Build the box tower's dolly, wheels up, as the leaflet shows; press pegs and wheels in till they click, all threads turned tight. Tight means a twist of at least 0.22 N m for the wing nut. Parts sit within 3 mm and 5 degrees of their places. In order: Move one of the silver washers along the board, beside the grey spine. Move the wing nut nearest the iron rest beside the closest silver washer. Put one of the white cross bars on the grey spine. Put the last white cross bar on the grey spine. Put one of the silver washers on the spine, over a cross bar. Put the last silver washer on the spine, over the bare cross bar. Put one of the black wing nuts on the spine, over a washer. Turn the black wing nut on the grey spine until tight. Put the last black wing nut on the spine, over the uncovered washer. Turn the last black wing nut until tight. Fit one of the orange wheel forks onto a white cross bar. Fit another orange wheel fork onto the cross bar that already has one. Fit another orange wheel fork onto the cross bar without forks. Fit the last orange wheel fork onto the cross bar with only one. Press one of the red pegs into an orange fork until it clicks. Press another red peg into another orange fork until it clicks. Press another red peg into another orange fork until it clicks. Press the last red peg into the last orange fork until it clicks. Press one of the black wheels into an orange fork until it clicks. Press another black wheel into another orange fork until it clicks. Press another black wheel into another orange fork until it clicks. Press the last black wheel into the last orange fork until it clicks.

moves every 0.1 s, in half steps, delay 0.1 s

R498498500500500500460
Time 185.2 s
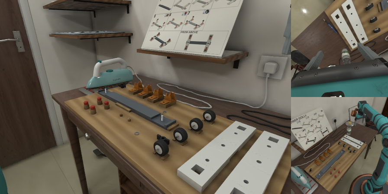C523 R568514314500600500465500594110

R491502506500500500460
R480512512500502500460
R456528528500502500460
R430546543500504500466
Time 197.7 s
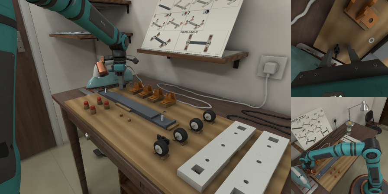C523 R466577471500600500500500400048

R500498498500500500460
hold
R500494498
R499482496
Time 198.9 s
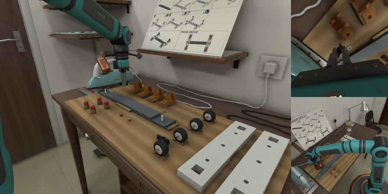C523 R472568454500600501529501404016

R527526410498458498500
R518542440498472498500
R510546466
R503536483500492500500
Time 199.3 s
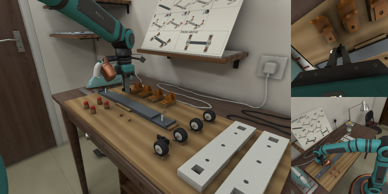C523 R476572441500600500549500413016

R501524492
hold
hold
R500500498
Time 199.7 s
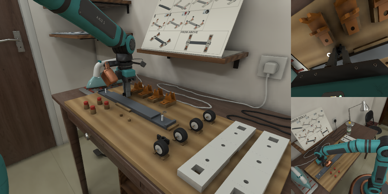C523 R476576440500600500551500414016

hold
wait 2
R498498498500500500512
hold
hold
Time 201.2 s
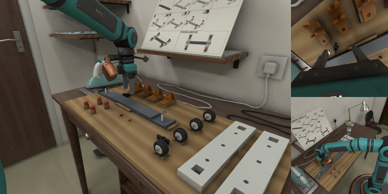C523 R480569436500600500541500409074

R581488405500574500500
R584488402500578500500
R586490400500578498500
R586490400500578498500
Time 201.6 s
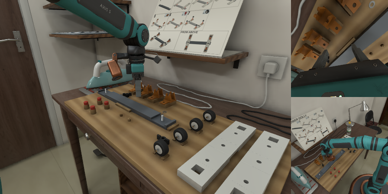C523 R494567421499600500499500400074

R586490400500578498500
R586490400500578500500
R586490400500578500500
R586490400500578500500
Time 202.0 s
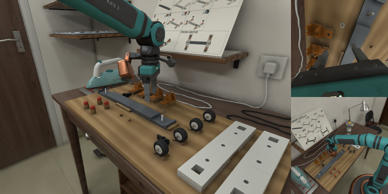C523 R506566407500600501463500407074

R586490400500578498500
R586488400500578498500
R586488400498578498500
R586488400498578500500
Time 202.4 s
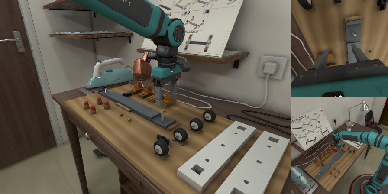C523 R519565392500600501428500430074

R586490400500578500500
R586490400500578498500
R586490400500576498500
R586490400498576498500
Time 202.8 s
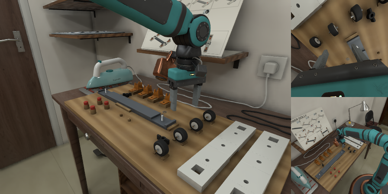C523 R534563375500600501404500471074

R586492400498578500500
R586492400498578500500
R586490402500578498500
R586490402500578498500
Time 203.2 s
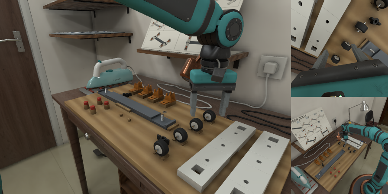C523 R546562361499600501400499507074

R586490402500578498500
R584490402498576500500
R581494407498572500500
R571512419498564498500
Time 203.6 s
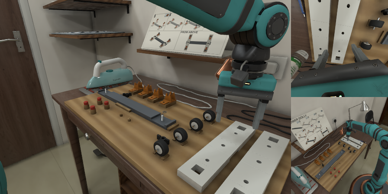C523 R559561346500600501412499547074

R558532435500552498500
R537546457500534498500
R520548476
R507538491
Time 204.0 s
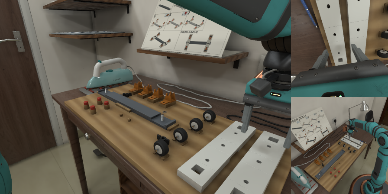C523 R570565334500600501431499573074

R501524496
R500512500
hold
hold
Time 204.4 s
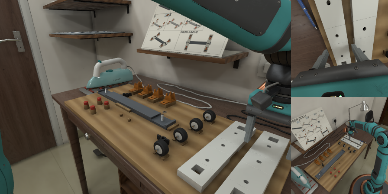C523 R570570334500600501433500574074

hold
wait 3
R496498503
hold
hold
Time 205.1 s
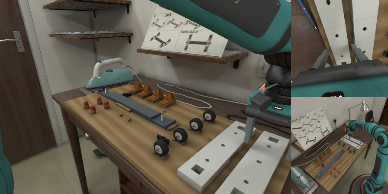C523 R570570334500600501433500574074

hold
hold
R498510500
R498524502
R498534502
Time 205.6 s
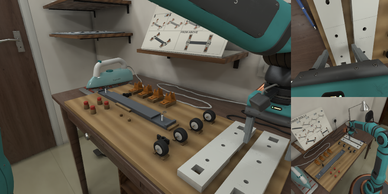C523 R570571334500600501433500574074

R498536502
R498526500
R498518500
hold
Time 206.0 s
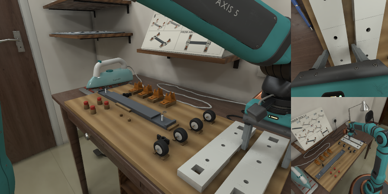C523 R570576334500600501433500574074

hold
hold
R498498498500502500460
R498498498500502500460
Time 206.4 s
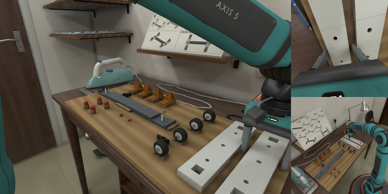C523 R570577334500600501433500574062

R498498500500500500460
R498498500500500500490
R498496500500500500490
R498484500500500500490
R496466503
R486442513
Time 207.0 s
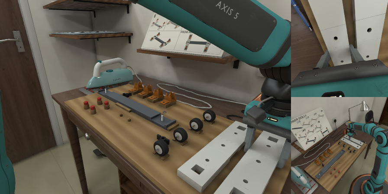C523 R570576334500600501433500574059

R472428525
R451432547
R434448566
R417466585
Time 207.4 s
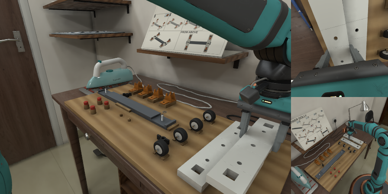C523 R564566340500600501433500574059

R407476595
R402480600
R398482601
R398482601
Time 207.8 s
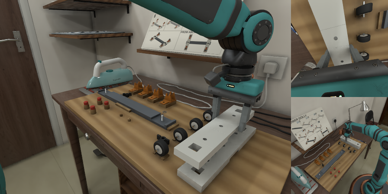C523 R552563353501600500433500574059

R398484603
R398484603
R398484603
R401488598
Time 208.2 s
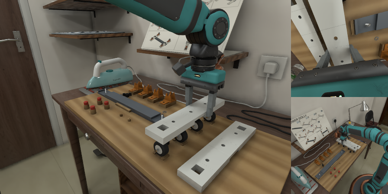C523 R535561371501600500433500574059

R408494591
R424518574
R443540557
R463550535
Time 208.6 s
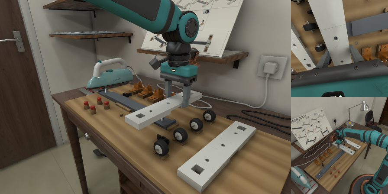C523 R523563384501600500433500574059

R481546518
R491534506
R496520501
hold
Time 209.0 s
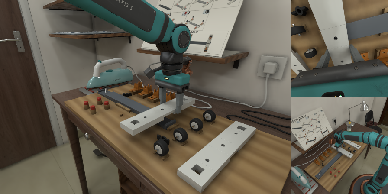C523 R520569386500600501433500574059

hold
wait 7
R499498496
R499502496
R499506496
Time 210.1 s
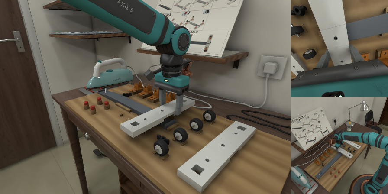C523 R520570386500600501433500574059

R500510498
R500510498
R500512500
R500510498
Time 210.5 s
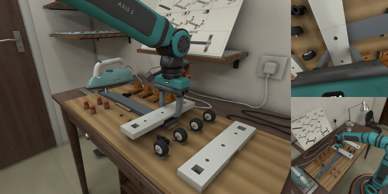C523 R520572386500600501433500574059

R500510498
R500506498
R500506500
hold
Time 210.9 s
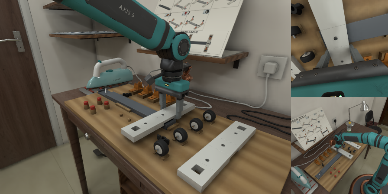C523 R521574386500600501433500574059

R496502501
R496500499
hold
R497498496
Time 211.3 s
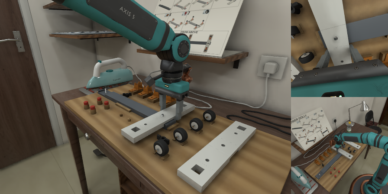C523 R520575386500600501433500574059

R499498496
hold
R502500498
R500504498
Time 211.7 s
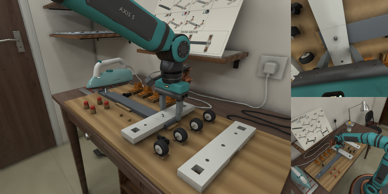C523 R520575386500600501433500574059

R500506500
R498506500
R498506500
hold
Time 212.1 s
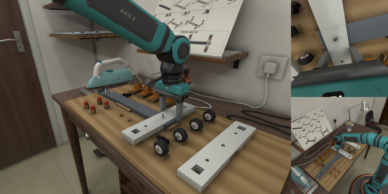C523 R521576386500600501433500574059

hold
hold
hold
R500498498500502500517
hold
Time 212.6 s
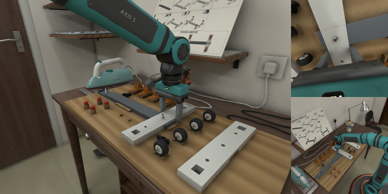C523 R520577386500600500433500574059

hold
R498498498500500500500
R498496498
R498482498
R500464498
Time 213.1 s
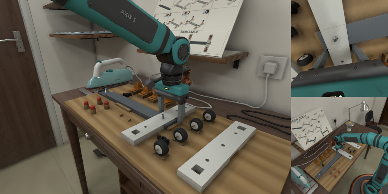C523 R520577386500600500433500575076

R505436493
R513416483500500500497
R532420464
R553440442
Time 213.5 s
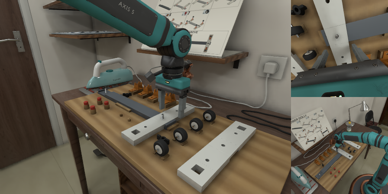C523 R521570385500600501433500575073

R575466420
R589484405
R600494395
R603498391
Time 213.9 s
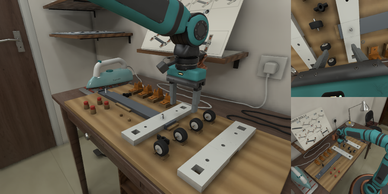C523 R531562375500600501433499575073

R603498391
R599500393
R586512408
R570524425498502498500
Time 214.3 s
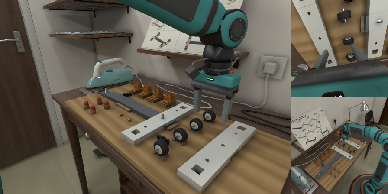C523 R549562357500600501433499575073

R544536452
R523540472
R510534488
R503524495
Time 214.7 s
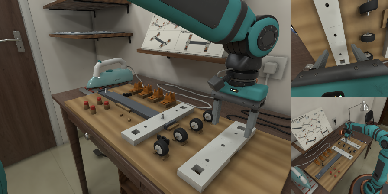C523 R556567349500600500434500575073

hold
hold
hold
hold
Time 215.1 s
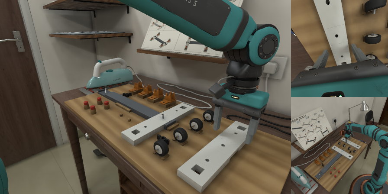C523 R557570349500600500434500575073

R498510500
R498524500
R498534500
R498534500
R498528498
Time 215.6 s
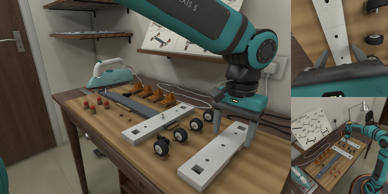C523 R557573349500600500434500575073

R498518498
hold
hold
hold
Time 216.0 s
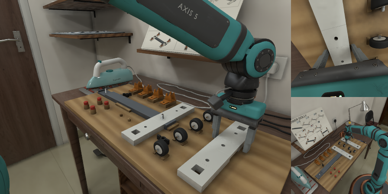C523 R556577349500600500434500575073

R500498500500500500460
R500498500500500500460
R498498500500500500460
R498498500500500500490
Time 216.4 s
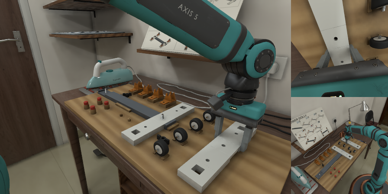C523 R557577349500600500434500575059

R498490500500500500490
R498474500500500500490
R494448503
R488420510
R472412527
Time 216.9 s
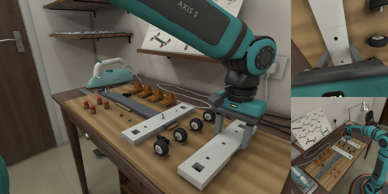C523 R556573349500600500434500575059

R452426549
R429450573
R413472592
R400484603
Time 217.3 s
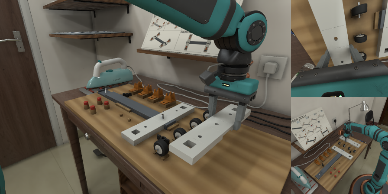C523 R549563357501600500434500575059

R395490610500498502500
R393492610
R392492612
R392492612
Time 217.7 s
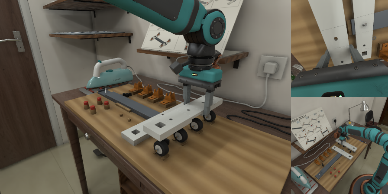C523 R536561371500600499434501575059

R392492612
R392492612
R392494612
R392492612
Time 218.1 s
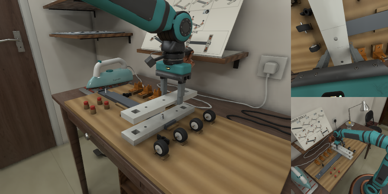C523 R517561391500600499434501575059

R392492612
R392492612
R392492612
R392494612
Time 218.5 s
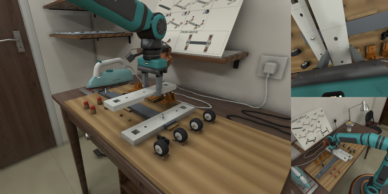C523 R501560409500600499434501575059

R394494612
R394492612
R392492612
R392492612
